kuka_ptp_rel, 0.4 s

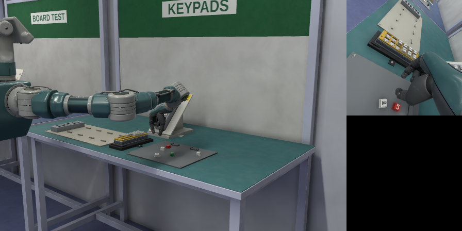R joints 90 64 -87 68 129 -86 -82, 545 -345 903, 1 7 -100, 8 99 7, 13, tips 15 27 124, 15 67 126, 6 44 74, -10 40 66, -21 39 60. Torso joints 576. Base. Camera -648 -1428 1300, 76 63 -20, 64 -77 0

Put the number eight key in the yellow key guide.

PTP_REL {A1 0.25, A2 -9.81, A3 -6.73, A4 -17.13, A5 -2.15, A6 -13.59, A7 -27.07}
GRIP(13.5)
